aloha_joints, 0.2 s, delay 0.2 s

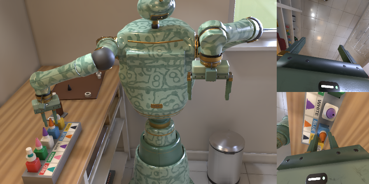R joints 111 -16 109 112 -73 -84 82, 377 -458 1004, 1 0 -100, 49 -87 0, 33. L joints 130 29 -108 71 161 -124 83, 534 207 1240, 0 0 -100, 0 100 0, 110. Torso joints 354. Base. Camera 1401 110 1746, -86 -14 -49, -12 99 -6
[2.274, 0.503, -1.882, 1.237, 2.815, -2.160, 1.447, 1.00, 1.936, -0.272, 1.907, 1.954, -1.280, -1.472, 1.433, 0.30, 0.354, 0.000, 0.000, 0.000]

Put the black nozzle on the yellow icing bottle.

[2.274, 0.504, -1.882, 1.239, 2.815, -2.160, 1.447, 1.00, 1.958, -0.278, 1.890, 1.960, -1.300, -1.490, 1.445, 0.30, 0.354, 0.000, 0.000, 0.000]
